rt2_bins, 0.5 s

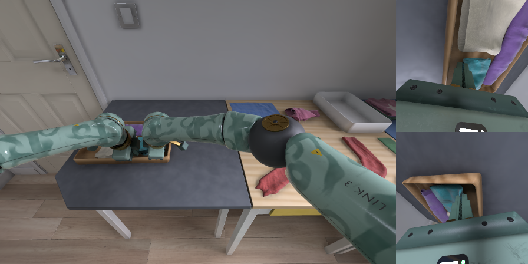R 605 158 35, 42 24 -88, -90 -2 -43, 3. L 601 242 29, 41 0 -91, 91 0 41, 3. Base. Head 0 42. Camera 192 0 501, 74 0 -67, 0 -100 0

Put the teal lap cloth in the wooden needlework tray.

0 129 128 128 128 128 128 222 130 128 128 128 128 128 223 128 128 128 128 128
